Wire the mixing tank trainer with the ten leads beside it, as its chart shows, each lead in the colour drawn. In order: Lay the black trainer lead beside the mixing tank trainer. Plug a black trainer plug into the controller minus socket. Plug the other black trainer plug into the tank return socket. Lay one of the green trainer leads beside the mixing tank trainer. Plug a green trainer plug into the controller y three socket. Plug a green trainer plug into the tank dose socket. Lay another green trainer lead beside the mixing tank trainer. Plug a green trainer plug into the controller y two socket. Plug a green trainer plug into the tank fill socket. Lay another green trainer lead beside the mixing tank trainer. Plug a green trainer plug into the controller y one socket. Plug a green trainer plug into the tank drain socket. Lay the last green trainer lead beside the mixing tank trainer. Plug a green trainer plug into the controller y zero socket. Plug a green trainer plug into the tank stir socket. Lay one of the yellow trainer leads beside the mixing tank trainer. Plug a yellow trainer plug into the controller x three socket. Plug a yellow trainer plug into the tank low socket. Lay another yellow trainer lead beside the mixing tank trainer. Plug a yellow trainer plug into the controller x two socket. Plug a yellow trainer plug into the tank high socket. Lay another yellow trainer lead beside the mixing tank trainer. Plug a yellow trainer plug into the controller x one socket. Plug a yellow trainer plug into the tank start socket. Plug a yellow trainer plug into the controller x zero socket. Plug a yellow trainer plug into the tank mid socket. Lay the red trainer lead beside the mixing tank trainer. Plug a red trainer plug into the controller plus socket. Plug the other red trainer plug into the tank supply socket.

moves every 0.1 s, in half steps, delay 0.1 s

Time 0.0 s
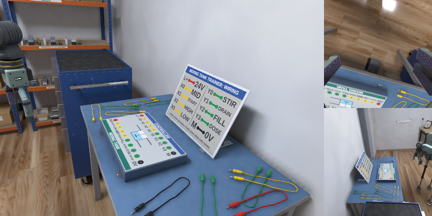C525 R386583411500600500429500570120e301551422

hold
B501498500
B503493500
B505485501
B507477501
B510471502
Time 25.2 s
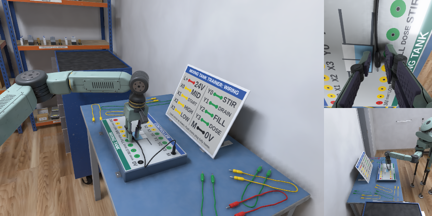C525 R477620438489599511414496449025e393566423

R500504500500500500475
hold
hold
hold
R500502500
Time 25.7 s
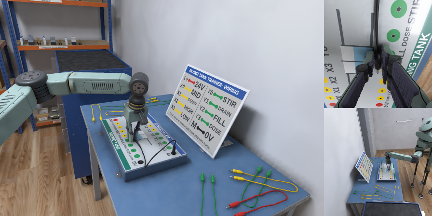C525 R477622438489599511414496449012e393567423

hold
hold
hold
hold
hold
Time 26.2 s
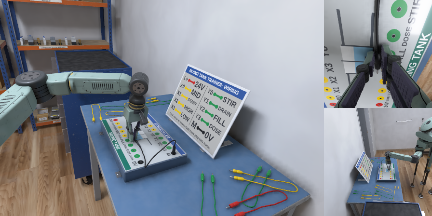C525 R477622438489599512414496449011e393567423

R500500500
R500486500
R500468500498498496500
R498448496498490481500
R495438493495480465500
R494446485489474450500
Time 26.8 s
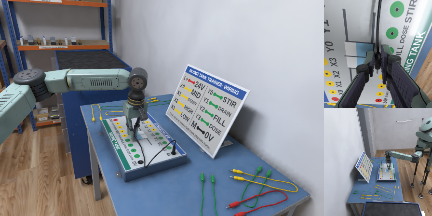C525 R477618438491599511415498448011e391565423

R494460476484472444500
R495474465479472442500e397570495
R497484458475472443500
R499492452472472442500
R499496452471476445500
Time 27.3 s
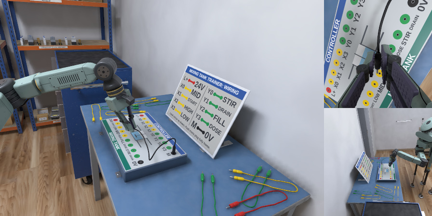C525 R475606432535594503436526428011e365577421

R498498451467478445500
R498502451463480446500
R502504449461482445500
R504506450459486446500
R505508452457488447500
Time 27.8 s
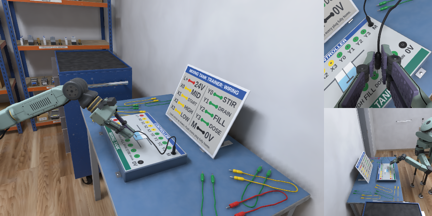C525 R475606418580560492472526408011e346609409

R511514449458492449500
R523522448464496459500
R537530449471498469500
R539530463484500483500
R531526482
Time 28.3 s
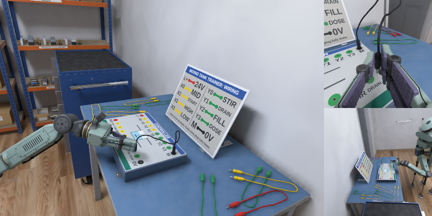C525 R480610405597518485484502401011e347645386

R517516495
hold
hold
hold
hold
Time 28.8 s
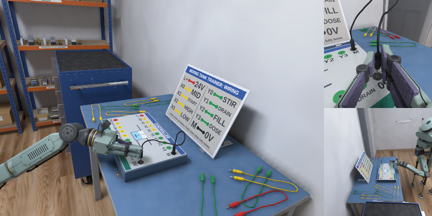C525 R484614402598516484484500401011e350648385

R498504501496500500500
R498508501493500499500
R498508501
R500508500498500501500
R500512500
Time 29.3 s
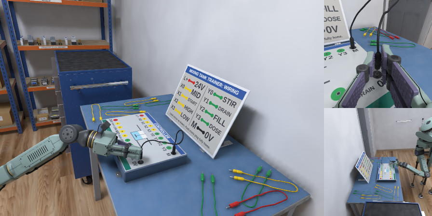C525 R484615403598515484484497401011e350649384

R500514500
R500510500
R500506500
hold
hold
R500514500500500504500
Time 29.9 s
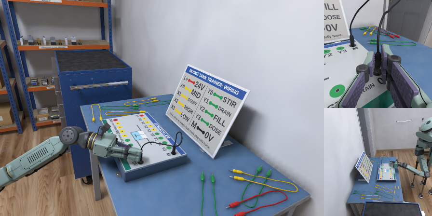C525 R484617403598514484484497401011e350650382

R502526499501500506500
R502532499501500506500
R502534499
R502526499501502506500
hold
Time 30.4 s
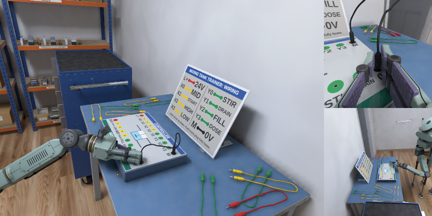C525 R484620403598514485485497401011e350651380

hold
R502512499499502507500
R500500500499502503500e503500503
R500498500e504502500
R500498500500500500514e503500501
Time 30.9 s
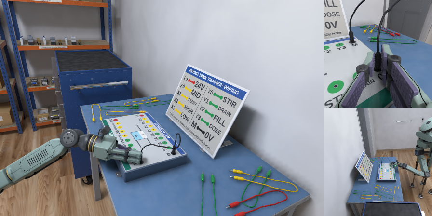C525 R484620403598515484484497401011e350651381

Re499498503
hold
hold
hold
hold
